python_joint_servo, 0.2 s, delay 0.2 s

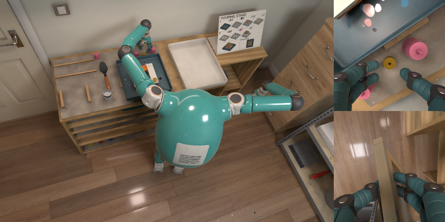R joints 106 118 -123 114 93 -51 -3, 302 -528 -14, 1 0 -100, 96 27 1, 8, tips 0 -13 144, 12 13 145, -12 11 146. L joints 100 61 -77 65 -85 86 99, 620 314 80, -1 1 -100, 28 96 0, 33, tips 0 26 146, 12 -24 147, -12 -24 147. Torso joints 423. Base. Camera -609 282 1476, 46 -10 -88, 3 -99 13
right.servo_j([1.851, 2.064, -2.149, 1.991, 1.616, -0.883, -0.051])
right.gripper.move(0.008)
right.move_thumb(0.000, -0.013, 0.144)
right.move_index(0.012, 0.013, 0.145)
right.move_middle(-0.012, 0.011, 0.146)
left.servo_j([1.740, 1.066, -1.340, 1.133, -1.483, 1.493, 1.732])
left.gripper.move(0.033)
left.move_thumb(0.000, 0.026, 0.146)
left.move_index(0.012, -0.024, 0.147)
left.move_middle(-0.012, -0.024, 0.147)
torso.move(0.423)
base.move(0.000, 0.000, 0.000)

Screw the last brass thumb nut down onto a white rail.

right.servo_j([1.851, 2.065, -2.148, 1.993, 1.613, -0.883, -0.048])
right.gripper.move(0.000)
right.move_thumb(0.000, 0.006, 0.135)
right.move_index(0.012, -0.004, 0.138)
right.move_middle(-0.012, -0.002, 0.140)
left.servo_j([1.736, 1.062, -1.340, 1.119, -1.485, 1.481, 1.855])
left.move_index(0.012, -0.025, 0.147)
left.move_middle(-0.012, -0.025, 0.147)
